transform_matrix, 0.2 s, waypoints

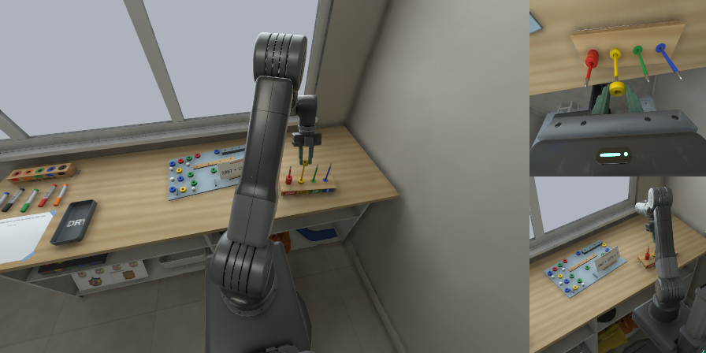R 464 -305 169, -42 5 -91, -11 -99 0, 28. Base. Head -11 49. Camera -91 -17 764, 64 -13 -75, -20 -98 0
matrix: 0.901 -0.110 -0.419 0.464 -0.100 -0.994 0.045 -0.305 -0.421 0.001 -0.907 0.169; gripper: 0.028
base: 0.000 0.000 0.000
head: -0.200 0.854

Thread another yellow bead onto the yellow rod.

matrix: 0.901 -0.110 -0.419 0.464 -0.100 -0.994 0.045 -0.304 -0.421 0.001 -0.907 0.161; gripper: 0.000
